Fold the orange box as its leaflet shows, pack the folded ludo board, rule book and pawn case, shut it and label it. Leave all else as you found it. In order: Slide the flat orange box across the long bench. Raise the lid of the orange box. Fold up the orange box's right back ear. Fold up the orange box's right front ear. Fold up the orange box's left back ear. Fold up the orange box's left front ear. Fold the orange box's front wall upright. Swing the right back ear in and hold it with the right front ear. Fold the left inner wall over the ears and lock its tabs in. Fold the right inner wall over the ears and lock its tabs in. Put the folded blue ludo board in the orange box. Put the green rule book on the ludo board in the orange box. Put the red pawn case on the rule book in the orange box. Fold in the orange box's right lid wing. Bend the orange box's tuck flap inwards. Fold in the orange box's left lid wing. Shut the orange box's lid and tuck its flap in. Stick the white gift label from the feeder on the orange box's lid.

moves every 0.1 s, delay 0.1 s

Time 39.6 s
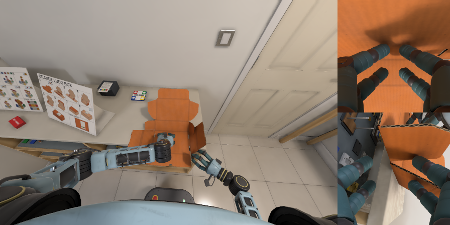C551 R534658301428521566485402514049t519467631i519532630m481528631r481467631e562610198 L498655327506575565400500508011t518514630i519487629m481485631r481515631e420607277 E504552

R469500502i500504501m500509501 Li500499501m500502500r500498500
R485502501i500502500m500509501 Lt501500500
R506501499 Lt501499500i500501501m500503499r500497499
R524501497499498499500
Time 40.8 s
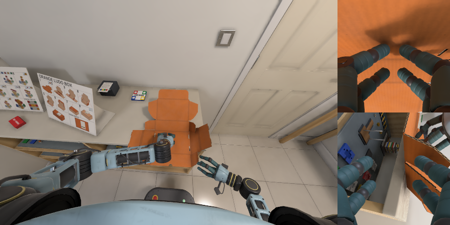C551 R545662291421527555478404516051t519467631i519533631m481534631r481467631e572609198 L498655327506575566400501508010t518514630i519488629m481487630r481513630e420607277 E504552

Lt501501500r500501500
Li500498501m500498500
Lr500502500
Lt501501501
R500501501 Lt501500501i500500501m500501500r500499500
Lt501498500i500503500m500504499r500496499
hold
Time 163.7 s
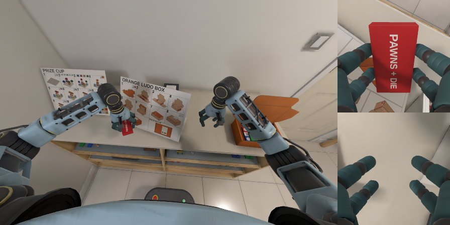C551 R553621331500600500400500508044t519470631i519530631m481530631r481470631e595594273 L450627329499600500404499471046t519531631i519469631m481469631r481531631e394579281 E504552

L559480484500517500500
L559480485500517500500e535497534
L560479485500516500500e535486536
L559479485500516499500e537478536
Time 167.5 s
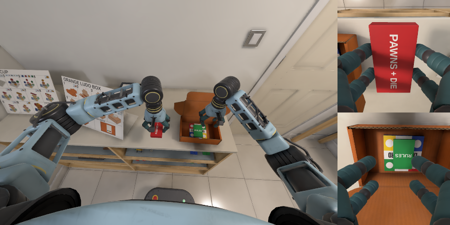C551 R553621331500600500400500508044t519470631i519530631m481530631r481470631e594594273 L488614320500600500400500507046t519531631i519469631m481469631r481531631e415573301 E504552

B501448498
B501454498
B501460498
B500467498
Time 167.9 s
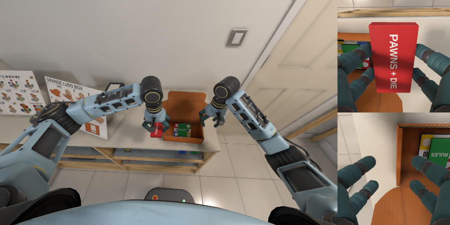C551 R552621330500600500400500508044t519470631i519530631m481530631r481470631e594594273 L487614320500600500400500507046t519531631i519469631m481469631r481531631e414573300 E504552

B500474499
B500482499
B501490499
hold
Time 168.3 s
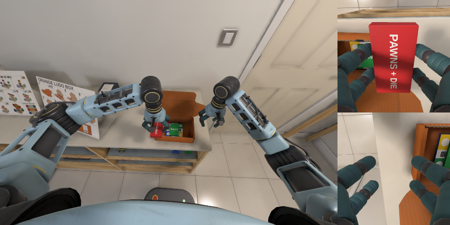C551 R552621331500600500400500508044t519470631i519530631m481530631r481470631e593594273 L487614320500600500400500507046t519531631i519469631m481469631r481531631e414573301 E504552

hold
hold
hold
hold
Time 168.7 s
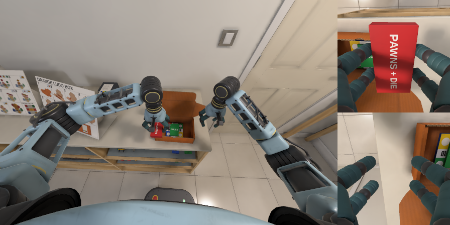C551 R553621330500600500400500508044t519470631i519530631m481530631r481470631e595594273 L488614320500600500400500507046t519531631i519469631m481469631r481531631e416573300 E504552

hold
hold
hold
L510510509
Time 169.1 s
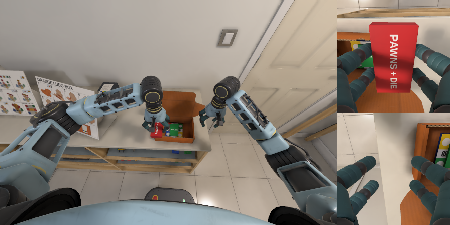C551 R553621330500600500400500508044t519470631i519530631m481530631r481470631e595594273 L488614320500600500400500507046t519531631i519469631m481469631r481531631e415573300 E504552

L521521518
L529529525500501500500
L531532528
L532532529
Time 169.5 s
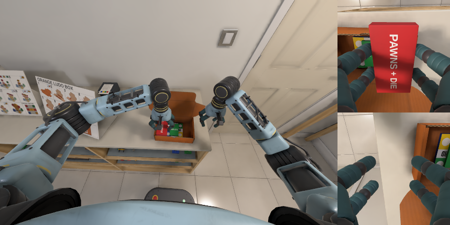C551 R553621330500600500400500508044t519470631i519530631m481530631r481470631e595594273 L496622327500600499400500508046t519531631i519469631m481469631r481531631e424576303 E504552

L531532528
L531531528501501500500
L529529526
L521520518
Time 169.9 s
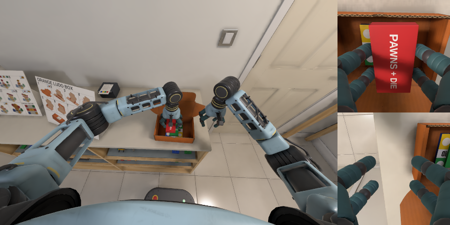C551 R553621330500600500400500508044t519470631i519530631m481530631r481470631e595594273 L507633337499600498400500509046t519531631i519469631m481469631r481531631e439578304 E504552

L510511509
hold
L499500500
L499499499501500499500
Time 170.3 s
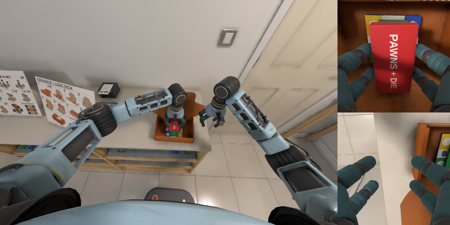C551 R553621330500600500400500508044t519470631i519530631m481530631r481470631e595594273 L510636339500600499400500509046t519531631i519469631m481469631r481531631e442578304 E504552

hold
hold
hold
L499514499
L499528499500501500500
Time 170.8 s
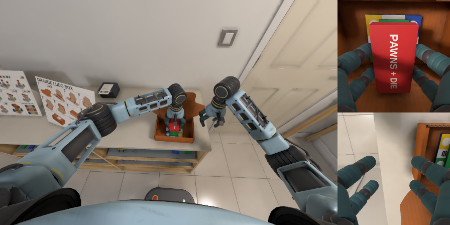C551 R553621330500600500400500508044t519470631i519530631m481530631r481470631e595594273 L510636339500600500400500509046t519531631i519469631m481469631r481531631e442579304 E504552

L500536499
L500533499
L499526499
L499519499
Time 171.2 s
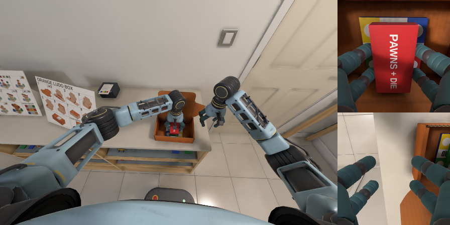C552 R553621330500600500400500508044t519470631i519530631m481530631r481470631e595594273 L510648340500600499400500510046t519531631i519469631m481469631r481531631e444583302 E504552

hold
hold
L499501499
L499500499
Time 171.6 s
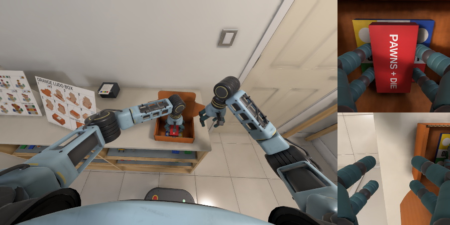C551 R553621330500600500400500508044t519470631i519530631m481530631r481470631e595594273 L510652339500600500400500510046t519531631i519469631m481469631r481531631e445584301 E504552

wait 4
L499499499
hold
hold
Lt500495499i500509498m500508499r500492499
L499500499t500499500i500499500m500499500r500499500
Lt500502500i500498500m500498500r500502500
Lt500504500i500496500m500496500r500504500
Lt500509500i500492500m500492500r500509500
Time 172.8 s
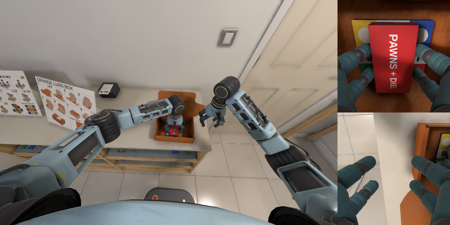C551 R553621330500600500400500508044t519470631i519530631m481530631r481470631e595594273 L510652340500600500400500510050t519533631i519466631m481466631r481533631e444584301 E504552

Lt500509500i500492500m500492500r500509500
Lt500505500i500495500m500495500r500506500
L499499499r500502500
L499492499
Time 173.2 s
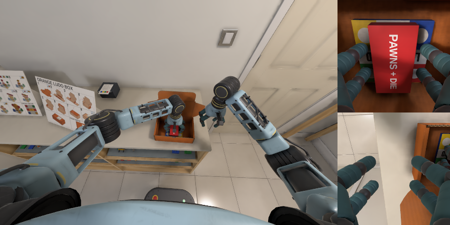C551 R553621330500600500400500508044t519470631i519530631m481530631r481470631e595594273 L510652340500600500400500510065t519541631i519459631m481459631r481541631e444584301 E504552

L499479499
L499466499
L499460499e494483508
L499466499
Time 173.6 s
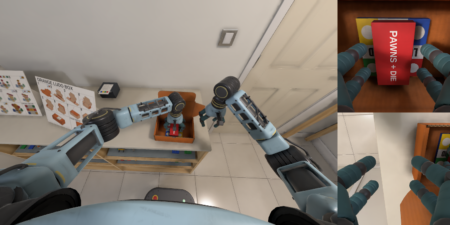C551 R553621330500600500400500508044t519470631i519530631m481530631r481470631e595594273 L510645339500600500400500510065t519541631i519459631m481459631r481541631e442581303 E504552

L499479499
hold
hold
hold
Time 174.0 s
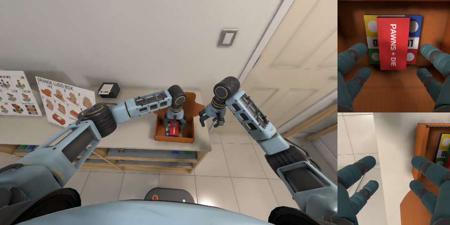C551 R553621330500600500400500508044t519470631i519530631m481530631r481470631e595594273 L510638340500600500400500510065t519541631i519459631m481459631r481541631e442579304 E504552

R502494505504491503500t500504500i500496500m500496500r500504500e511491501 L488482497501502499500t500493500i500506500m500506500r500494500
R505490512507482506500t500506499i500491499m500491499r500508499e521481500 L476465495502504498500t500487500i500512500m500512500r500488500
R507486517510475508500t500503500i500497500m500496500r500503500e526476499 L467452496502506497500t500488500i500512500m500512500r500488500
R507484519511474509500t500507499i500490498m500491498r500510498e521480497 L464448499502508497500t500499500i500502500m500502500r500498500
